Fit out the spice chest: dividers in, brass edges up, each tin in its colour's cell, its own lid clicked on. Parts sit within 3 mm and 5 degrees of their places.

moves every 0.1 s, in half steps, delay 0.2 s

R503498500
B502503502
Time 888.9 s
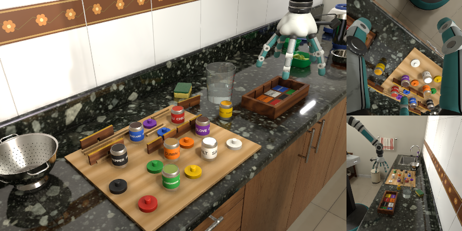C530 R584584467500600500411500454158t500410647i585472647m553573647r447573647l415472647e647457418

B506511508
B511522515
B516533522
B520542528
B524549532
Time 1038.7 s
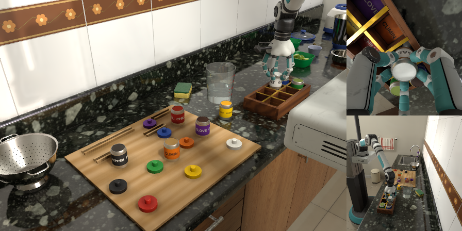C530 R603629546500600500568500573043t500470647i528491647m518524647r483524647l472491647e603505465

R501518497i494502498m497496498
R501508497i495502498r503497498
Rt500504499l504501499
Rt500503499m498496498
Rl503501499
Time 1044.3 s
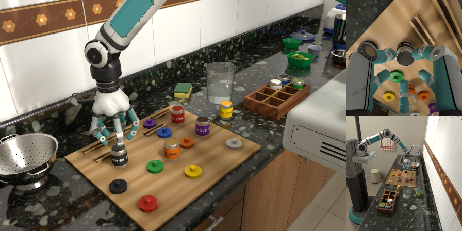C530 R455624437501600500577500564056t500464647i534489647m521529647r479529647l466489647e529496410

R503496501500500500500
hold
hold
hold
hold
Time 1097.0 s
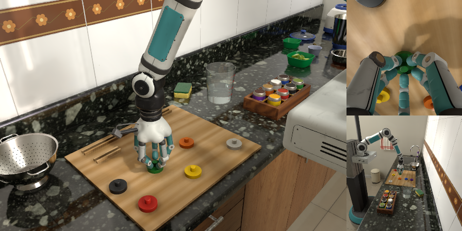C530 R482643432500600500558500582023t500481647i519494647m512517647r489515647l481493647e532493412

R503498501t500505500i495502500m497496500r503495500l505502500
Rt500505500i495502500m497496500r503495500l506502500
R503496501t500501500i499500500m497496500r501499500l506502500
R503488501t500502499i497501499m499498499r503497498l502501499
R503480501t500508495i489503493m494492493r508490492l509503493
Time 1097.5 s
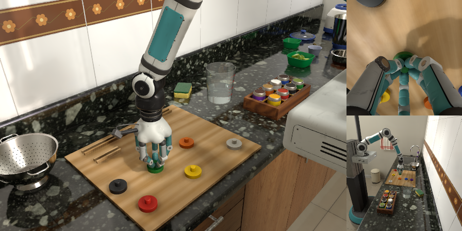C530 R482642432500600500558500582013t500486648i514496648m509512648r491511648l487496648e532493412

R509470504t500514492i481506488m489486488r512484487l516505488
R518464513t500516490i478507485m487483486r514481485l519506486
R536464528t500516490i478507485m487483487r514481485l520507486
R555470542
R573472558i478507485
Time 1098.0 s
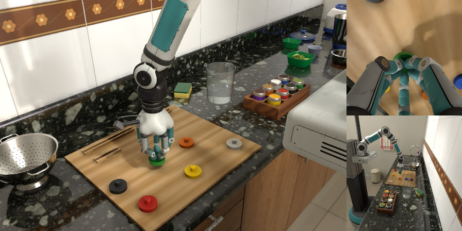C530 R485636434500600500558500582009t500488646i513496647m508511646r492510647l489496646e535488412

R585474567m488483486r514481484
R594476574
R597478576
R597478576
R597480576
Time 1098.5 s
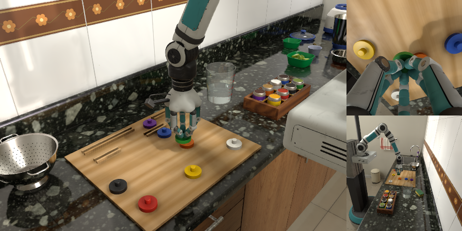C530 R509629454500600500558501582009t500488646i513496647m508511646r492510647l489496646e551478423

R597482576
R597484576
R598486578
R598486578
R598484578
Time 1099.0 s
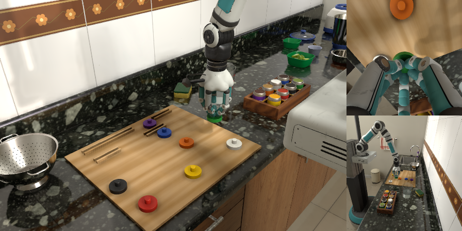C530 R536624475499600499558501582009t500488646i513496647m508511646r492510647l489496646e567474433

R595486577
R597486576
R597488576
R597488576
R595488577
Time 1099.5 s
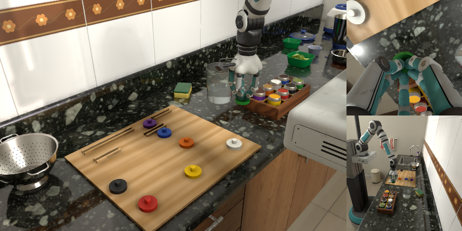C530 R560621495499600499558501582009t500488646i513496647m508511646r492510647l489496646e579474440

R597488576t500516490i477507484m488483487r514481485l520506487
R597490576
R597490576
R595490577
R596490575
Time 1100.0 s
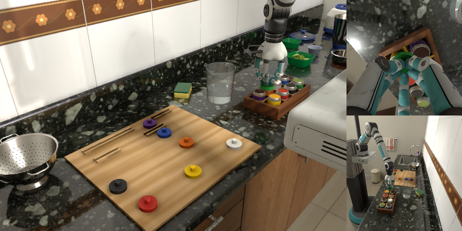C530 R589618519499600499558501582009t500488646i513496646m508511646r492510647l489496646e596480450

R596492575
R594494574
R589496570
R576498559
R559500545
